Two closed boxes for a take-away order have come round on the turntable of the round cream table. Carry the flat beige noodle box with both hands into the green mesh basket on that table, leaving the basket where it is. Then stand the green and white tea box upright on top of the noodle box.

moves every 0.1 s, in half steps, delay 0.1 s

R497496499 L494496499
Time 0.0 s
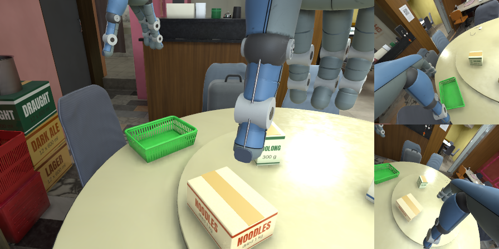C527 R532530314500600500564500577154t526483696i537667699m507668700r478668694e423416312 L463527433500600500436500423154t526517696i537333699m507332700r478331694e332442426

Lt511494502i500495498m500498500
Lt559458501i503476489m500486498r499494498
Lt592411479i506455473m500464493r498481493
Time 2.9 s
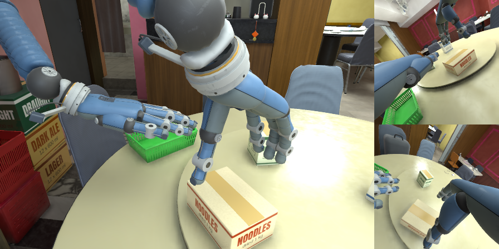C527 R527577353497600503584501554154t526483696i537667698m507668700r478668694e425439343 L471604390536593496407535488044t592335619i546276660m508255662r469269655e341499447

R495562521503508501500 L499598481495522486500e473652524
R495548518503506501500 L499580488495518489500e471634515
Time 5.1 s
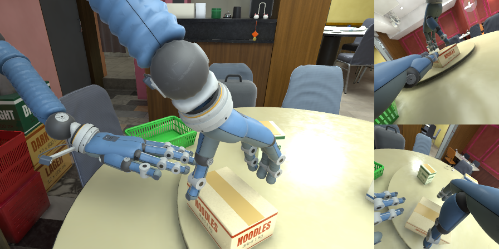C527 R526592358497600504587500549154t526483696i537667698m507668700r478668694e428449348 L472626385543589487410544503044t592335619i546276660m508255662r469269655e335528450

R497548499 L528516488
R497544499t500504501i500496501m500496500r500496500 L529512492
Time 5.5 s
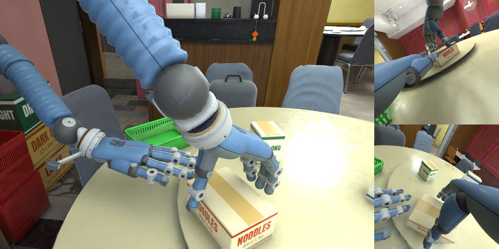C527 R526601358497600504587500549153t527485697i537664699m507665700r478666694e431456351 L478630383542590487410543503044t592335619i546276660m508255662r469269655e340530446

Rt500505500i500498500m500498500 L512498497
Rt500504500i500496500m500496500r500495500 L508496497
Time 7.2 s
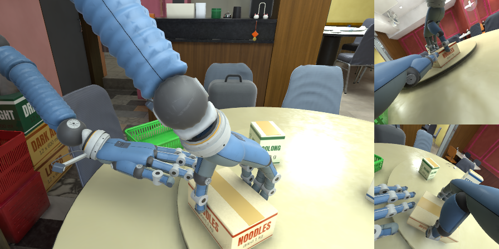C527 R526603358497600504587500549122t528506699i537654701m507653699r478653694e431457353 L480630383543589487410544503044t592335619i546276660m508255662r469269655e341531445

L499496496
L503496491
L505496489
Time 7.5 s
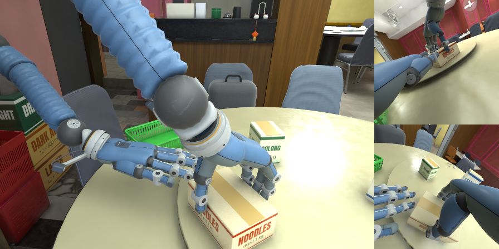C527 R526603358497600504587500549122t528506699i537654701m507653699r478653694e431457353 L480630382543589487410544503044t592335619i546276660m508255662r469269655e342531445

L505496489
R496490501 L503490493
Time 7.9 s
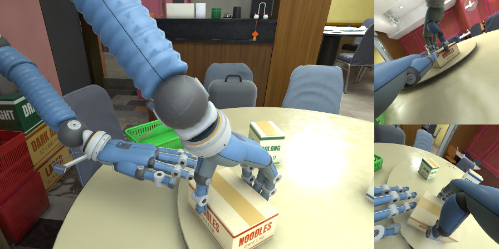C527 R526603357497600504587501549122t527506698i537654701m507653699r478653694e431457352 L482629381543589487410544502043t592335619i545276661m508255662r469269655e342530444

R493448505 L496456498i503494490
R490432517502498499500e502438457 L487440509501500502500i503494490e500452510
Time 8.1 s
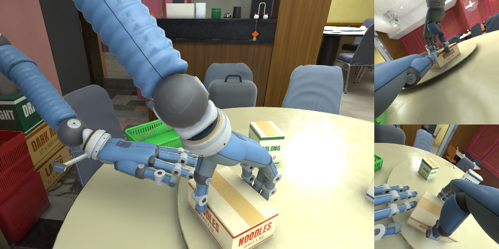C527 R526601357497600504587501549122t527506698i536654701m507653699r478653694e430454351 L482627381543589487410544502044t592335619i545275659m508255662r469269655e342527445

R481424532502492499500e499428450 L476434519501498502500i504496492e490442517
R471428554500484500500 L460436527503492501500i504499496
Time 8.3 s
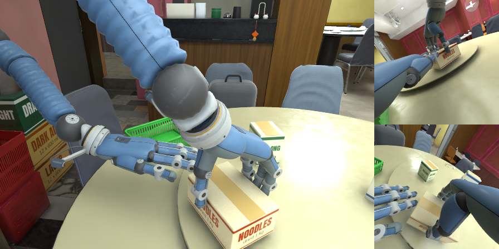C527 R526596359497600505587500549122t527506698i536654701m507653699r478653694e429447347 L481622382543589487410544501046t592335619i545271653m508255662r469269655e341523447

R464432568500474500500 L447448529501486502500
R460448576500468500500 L439464527501482502500i503499498
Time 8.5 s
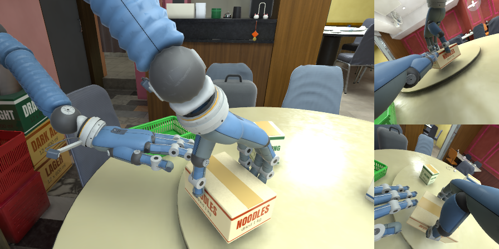C527 R523591363497600504584501554122t527505698i536654701m507653699r478653694e427442344 L477616385544589489410544498046t592335619i546271651m508255662r469269655e338518449

R460458573502464499500 L439476520501480502500i503498498
R462472568502464499500t499521500r501496500e504502499 L441484514502480503500i503499500e485486510
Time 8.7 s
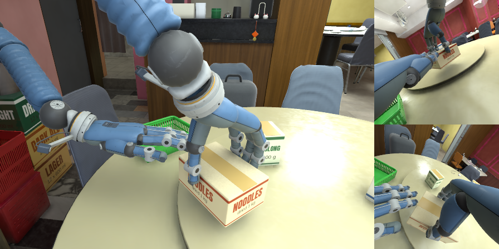C527 R520587370496600503578501562122t527506698i536654701m507653699r478653694e426440342 L472613388545589492411545491046t592335619i547270650m508255662r469269655e334516452

R463478567502464499500e506510505 L445488508502480503500
R463482567502464499500 L448490509503480505500i503500501
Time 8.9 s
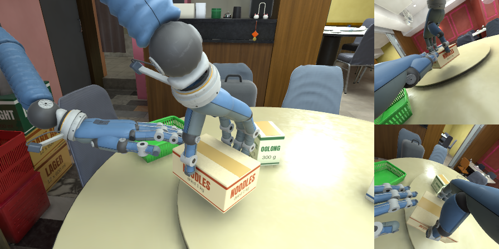C527 R516585376496600503570501571122t527505698i536654701m507653699r478653694e426439342 L467612389546588495412545484047t592335619i547270650m508255662r469269655e332517453

R462484568502464499500 L450494508503478505500i502500501
R460486566502464499500 L452496508503478505500i502501502
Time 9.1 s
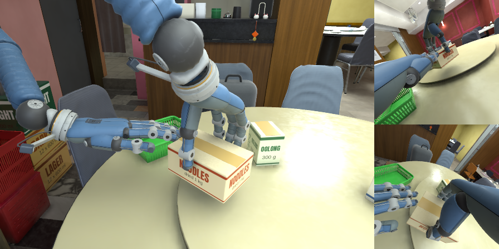C527 R513585382496600503562501579122t526505698i536654701m507653699r478653694e426440342 L462611391547588498414545478047t592335619i547270651m508255662r469269655e331517454

R460486566502464499500 L456498506503478505500
R460488566502464499500 L458498507503480505500i502501502
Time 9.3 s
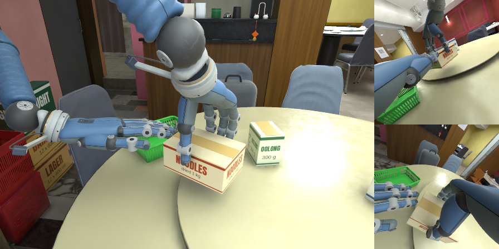C527 R510585388495600502552501585122t526505698i536654701m507653699r478653694e426440343 L458611392547588502416545470046t592335619i547270652m508255662r469269655e331518454

R462488568504464499500 L461498507502480506500i502501503
R462488568503464501500 L464500508502478506500e513508491
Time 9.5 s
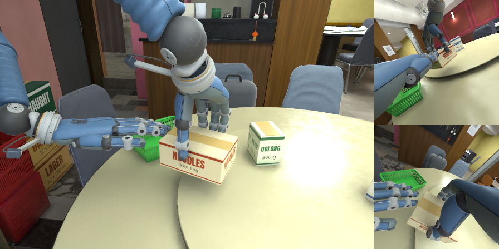C527 R507584394495600501541501591122t525505698i536654701m507653699r478653694e426442344 L455610393547588505418545464046t592335619i547270652m508255662r469269655e332519453

R462490568503466501500 L468500507502478506500e515510490
R462490565502466499500 L470500506503478505500i503501501e516512489
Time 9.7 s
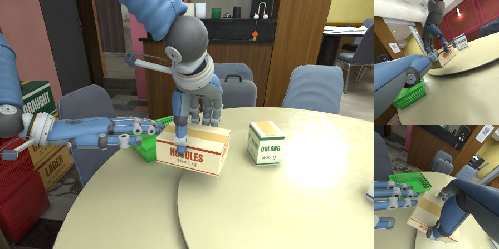C527 R504584400494600501530501595122t525505698i536654701m507653699r478654694e427444345 L451610394546588509421545458046t592335619i547270654m508255662r469269655e332521453

R462488565503466498500 L473500506503478505500i503500500e521508485
R463486567503464498500 L477498506502478506500e524512481
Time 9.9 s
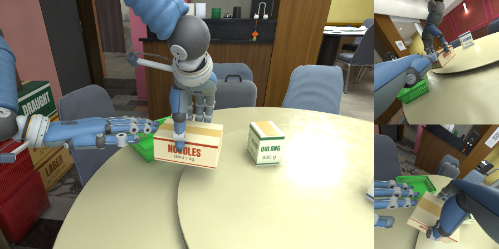C527 R501584406494600500519501598122t525505698i537654701m507653699r478653694e427446347 L449611395545588512425545452046t592335619i547270654m508255662r469269655e334522452

R462488568503464501500 L480498506502478506500e522514483
R462490568503464501500t502521500r500495500 L484498509502478506500i502500500
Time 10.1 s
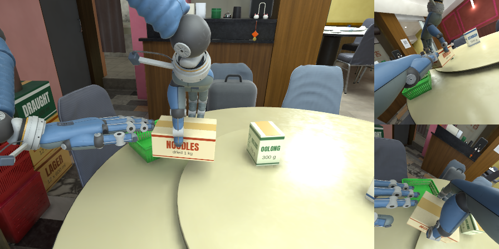C527 R498584412495600500508501600122t525505698i537654701m507653699r478654694e428448348 L447611396544589516429545446047t592335619i547270653m508255662r469269655e336524450

R462492565502466499500 L485500510502478506500
R462490565503466498500 L489500512502478506500i503500500
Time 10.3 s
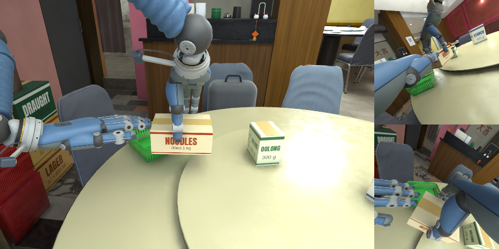C527 R494584418494600499496501600122t525505698i537654701m507653699r478653694e428452350 L445611397542589519433545440047t592335619i547269653m508255662r469269655e338526448

R462490565503466498500 L492498513502478506500i503500500
R462490568503466501500 L495498513502478506500
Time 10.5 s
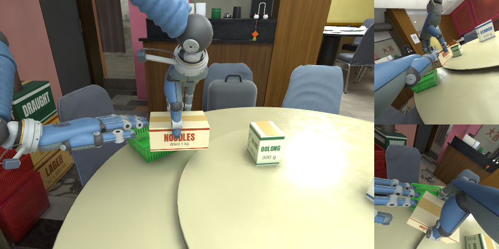C527 R491584424495600498484501599122t526505698i536654701m507653699r478653693e429455352 L444611399540589522438544435047t592335619i547269653m508255662r469269655e340528446

R462494568503466501500 L499500516501478504500
R462494568503466501500 L500500517501478504500
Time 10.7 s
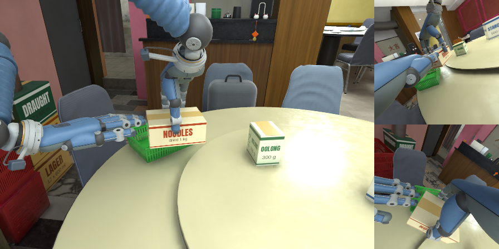C527 R488584430495600498473501596122t526505698i536653701m507653699r478653693e430460355 L443611400538589525443544431047t592335619i547269652m508255662r469269655e342529444

R462494568504466499500 L504502519501478504500i503501500e518520480
R462496568504466499500 L503502522502478506500e515520483
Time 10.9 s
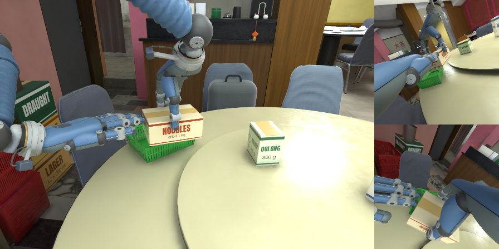C527 R485585437495600497462501592122t525505698i536653701m507653699r478653693e431465357 L444611402536589528449544426047t592335619i547269652m508255662r469269655e344531442

R460498569504468499500 L504506527502480506500i503502501
R460500569504472499500 L499506534501484504500i502504504
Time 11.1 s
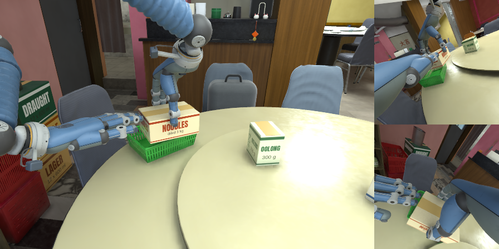C527 R482585443495600496451501587122t525505698i536653701m507653699r478653693e433472359 L444612404534589531455544423047t592335619i547269652m508255662r469269655e345534440

R460502566504478499500t503522501i500494501r501494501 L494510541501488504500
R464504557503488501500 L489512544499492503500i502504504
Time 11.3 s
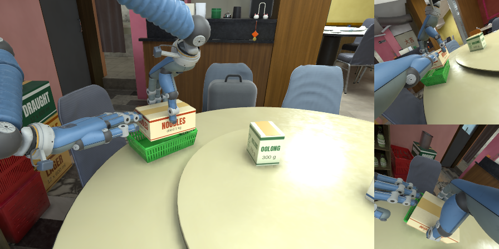C527 R479586449496600496443501582122t526505698i536653701m507653699r478653693e434478361 L444613408531589533459544420046t592335619i547271654m507255662r469269655e345535440

R470504545503494501500 L486512539499496503500i501503503
R477502530 L487510531i501503503
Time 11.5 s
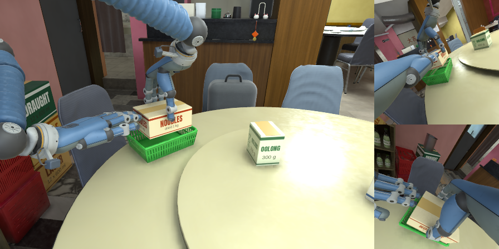C527 R477587454496600495440501580122t526505699i536653701m507653700r478652694e434484362 L443614411531589534462544419045t592335619i548273656m506255662r469269655e344535441

R484500519504500499500 L490508521i501503503m502500500
Li500502502m503500500
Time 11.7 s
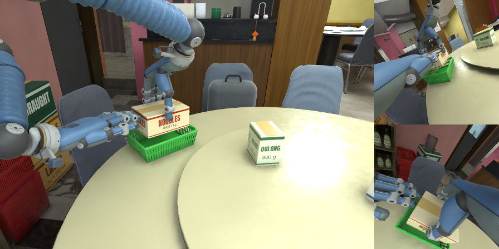C527 R475589457496600495439501579122t527505699i536653701m507653700r478652694e434486363 L441615414530589535462545419044t592335619i548275657m506255662r469269655e343535442

hold
Li500497497
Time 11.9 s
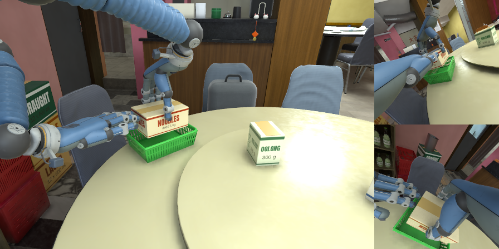C527 R475589458496600496439501579122t527505699i536653701m507653700r478652694e434486363 L441616415530589535463545419043t592335619i548276659m506255663r469269655e343535442

Li499499499m504500500
R496490498t500522500r500496500 Li499499499
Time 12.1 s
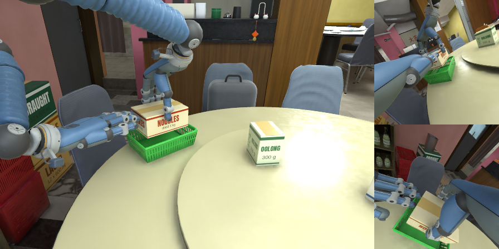C527 R475589458496600497439500579122t527505699i536653701m507653700r478652694e434486363 L441616415530589535463545419044t592335619i548275658m506255662r469269655e343535442

Li499498499
L500498500i499496496m505500500
R495496496 L502504499
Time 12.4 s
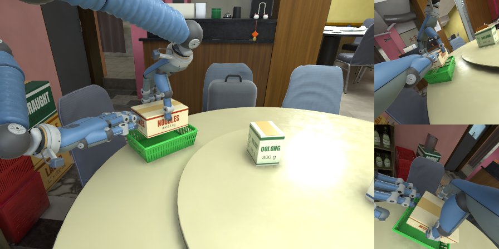C527 R475589458496600497439500579122t527505699i536653701m507653700r477652694e434486363 L441616415530589535463544419045t592335619i547274657m507255662r469269655e343535442

R497506495 L502512496499502503500i500497497
R497522492 L504528492i500499499
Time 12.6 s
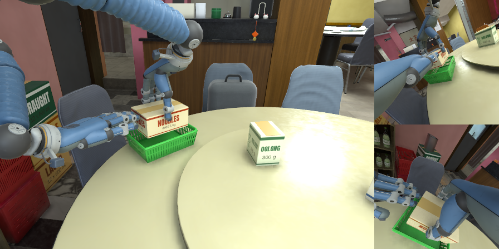C527 R475590458496600497439500579122t527505699i536653701m506653700r477652694e434487363 L441617415530589535463545419046t592335619i546271654m507255662r469269655e343536442

R498536489501498502500 L508542490e502528489
R499548491 L504552492499502503500i501500501e499536488
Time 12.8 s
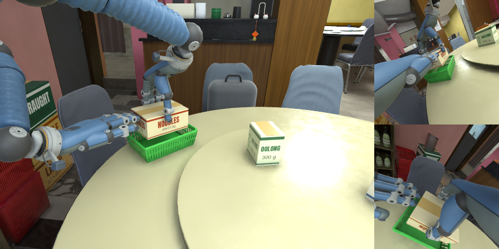C527 R475593458496600497439500579122t527505699i536653701m506653700r477652694e435489363 L441619414529589535463545418046t592335619i546271654m508255662r469269655e344538440

R495550493 L502556496i501500501
R495548496 L502554499
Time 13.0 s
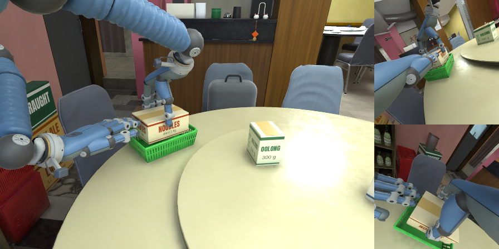C527 R475598457495600496438500579122t527505699i536653701m506653700r477652694e437493363 L442625414529589536464545418046t592335619i547270654m508255662r469269655e344542439

R495538496 L500546500i500499498m503500500
R495530496 L500536500497504502500
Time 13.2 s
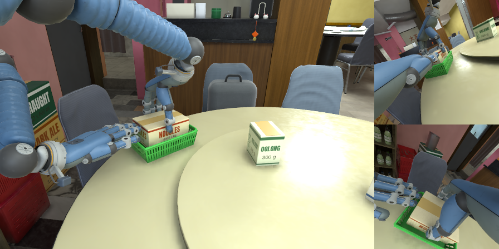C527 R475603457495600496438500578122t527505699i536653701m506653700r477652694e437497363 L442630414529589536464545418046t592335619i547271654m508255663r469269655e345545437

R492522496 L497528499
R495512496 L500518500i500501501
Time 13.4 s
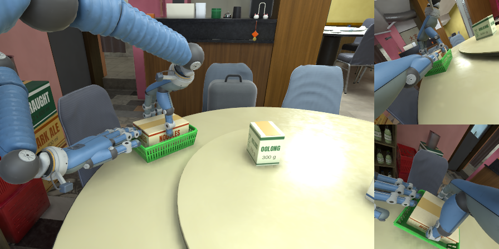C527 R475607457495600496438500578122t527505699i536653701m506653700r477652694e438499363 L442633413529589536464545418046t592335619i547270653m508255662r469269655e344546437

R493504497 L499512503i500502502
L501504502
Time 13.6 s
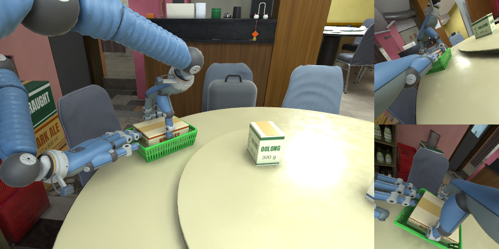C527 R475608457495600496438500579122t527505699i536653701m506653700r477652694e438500363 L442635413529589535464545418046t592335619i547270653m508255662r469269655e344547436

hold
hold
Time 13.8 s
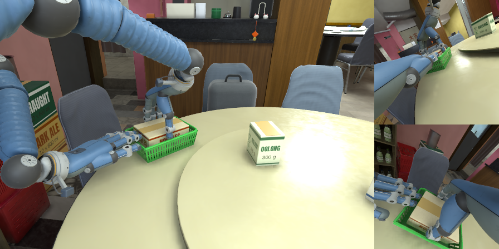C527 R475609457495600497438500579122t527505699i536653701m506653700r477652694e438500363 L442636414529589535464545418045t592335619i547272655m508255662r469269655e344547436

hold
R495496496t500511500i500497500m501495500r501498500 L494494499i500499499
Rt500501500i500499500m500499500r500500501 L492490498
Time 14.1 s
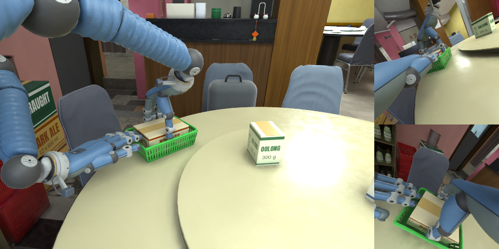C527 R475609457495600497438500579122t527505699i536653701m506653700r477652694e438500363 L442636413529589535464545418045t592335619i547272655m508255662r469269655e344547436

R495492496t500499500i500502500m500502500r500502500 L488484496
R495488496t500497500i500499501m500503500r500503500 L488482493
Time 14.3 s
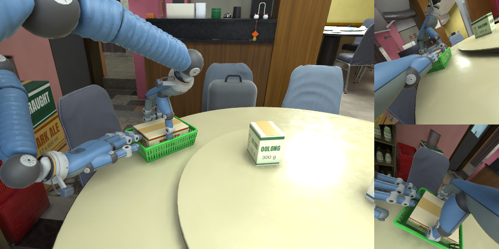C527 R475609457495600497438500579123t527504698i536653701m507653699r477653694e438500363 L441635413529589535463544418046t592335619i547271654m511255662r469269655e344546437

R495486496i500503500m500504500r500503500 L491484494m498500500
Rt500497500i500503500r500502500 Lm497500500e495502503
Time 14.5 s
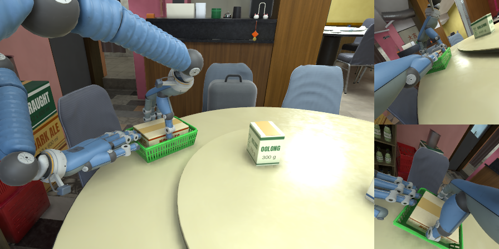C527 R475609457495600497438499579124t526503698i536653702m507653700r477655694e438499363 L440634413529589534462544418046t592335619i547271654m511255662r469269655e344545438

Rt500497500i500504500m500504500
Ri500505499 L497498499
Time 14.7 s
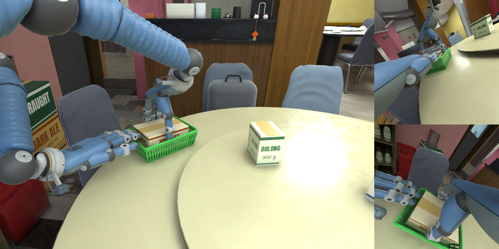C527 R475609457496600497438500579125t526503699i536653702m507655700r477656694e437499363 L440633412529589534462543418046t592335619i547271654m509255662r469269655e343545438

Rt501496500m500503500
Rt501496500i500507498m500503500
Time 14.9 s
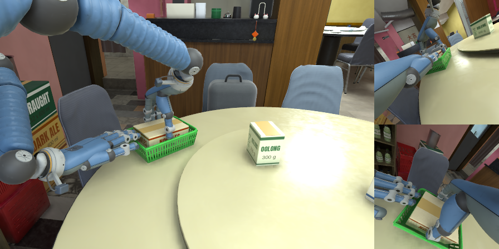C527 R475608457495600497438500579125t526503699i536653702m507656700r477656694e437499363 L440633412529590534462543418046t592335619i547271654m508255662r469269655e343546438

R497490495t501495500i500506499
R495482496i500508498m500503500 L497492495
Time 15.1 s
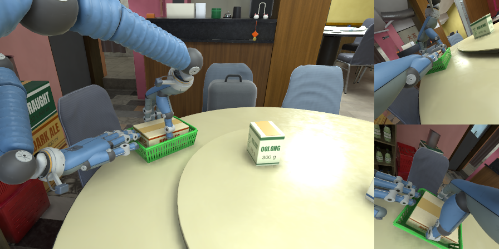C527 R475608457496600497438500579125t526504699i536653702m507656700r477656694e437499363 L440633412529590534462543418046t592335619i547271654m508255662r469269655e343546438

R496464498500500500500t501493499i500507498m500503500 L494486492
R498436497500502500500i500510497 L490476482
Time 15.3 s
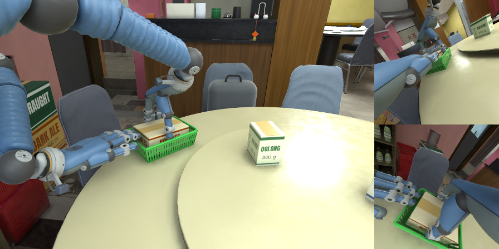C527 R475607457495600497438500579132t527499699i536656702m507658700r477656694e437497363 L440633412529589534462543418046t592335619i547271654m508255662r469269655e343545438

R501416494501506502500t500496500i501508498m500499500r501501500e510470490 L484472472
R510412490506516505500t500503501i501506499m501497500 L477474460
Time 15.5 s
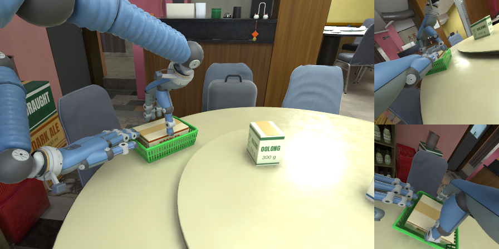C527 R475600457495600497439499579136t527496698i536658701m507658700r478656694e436492363 L439630410529589534462543418046t592335619i547271654m508255662r469269655e344545438

R523414487511526509500t499503500i501502499m501496500r500497500 L473480453
R532426480516534513500t500508499i500491499m500489500r500489500 L473486450e510512486
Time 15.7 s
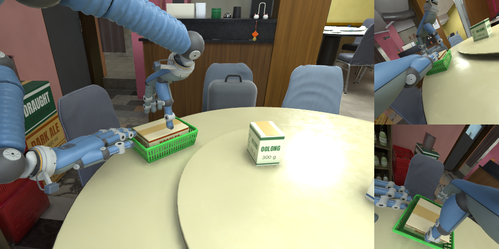C527 R477592457493600501445495584133t527499699i537660700m507656700r478656694e436483361 L437628406529589534462543418046t592335619i547271654m508255662r469269655e345544437

R537442477518536512500t499507499i500490499m500488500r500489500 L474490455e507518485
R543456475518538512500t500502499i500491499m500490500r500496500 L478492461
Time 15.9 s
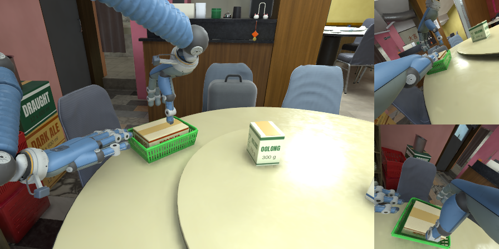C527 R480586455490599508456488589120t527504698i537652700m507648700r478648694e437475358 L434627401529589534462544418046t592335619i547271654m508255662r469269655e346546435

R546464476517538510500t500503500i500491500r500496500 L482494471
R551470475518540509500t500508501i500497501 L488496479
